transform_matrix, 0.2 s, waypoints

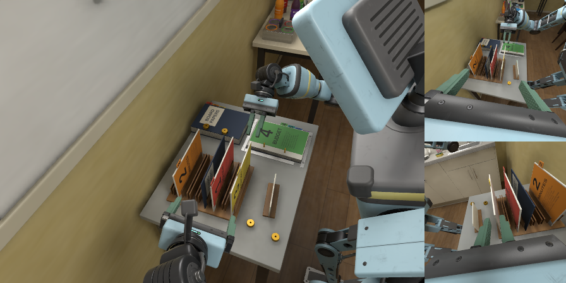R 436 -153 169, 0 86 -50, 100 0 0, 20. L 437 249 333, 16 -83 -54, -98 -6 -20, 110. Base. Camera 282 510 900, 28 -60 -75, -93 -36 -6
right matrix: 0.000 1.000 -0.003 0.436 0.502 0.002 0.865 -0.153 0.865 -0.002 -0.502 0.169; gripper: 0.020
left matrix: -0.129 -0.978 0.163 0.437 -0.558 -0.065 -0.827 0.249 0.820 -0.197 -0.538 0.333; gripper: 0.110
base: 0.000 0.000 0.000

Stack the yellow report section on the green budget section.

right matrix: 0.001 1.000 -0.003 0.436 0.502 0.002 0.865 -0.137 0.865 -0.003 -0.502 0.161
